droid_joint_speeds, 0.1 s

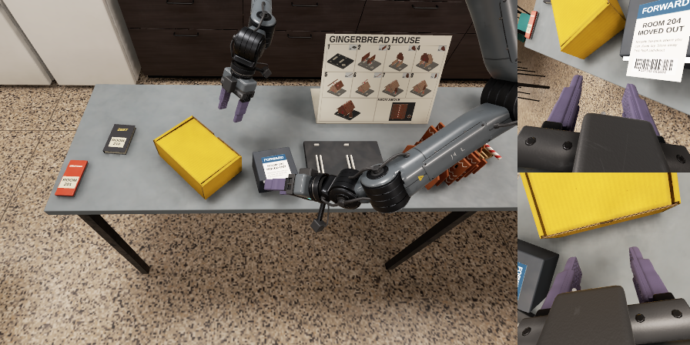R joints 1 21 -65 108 22 -73 27, 309 -7 1015, 35 12 -93, 32 -95 0, 62. L joints -35 36 5 99 -45 3 -54, 289 283 998, 47 -62 -62, -73 12 -67, 52. Torso joints 722. Base. Camera 516 624 1678, -25 -49 -83, -91 40 3

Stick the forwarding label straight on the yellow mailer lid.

[0.00, 0.00, 0.00, 0.00, 0.00, 0.00, 0.00, 0.34, 0.27, 0.29, -0.29, -0.28, -0.22, 0.33, -0.48, 0.45, 0.000, 0.000, 0.000, 0.00]
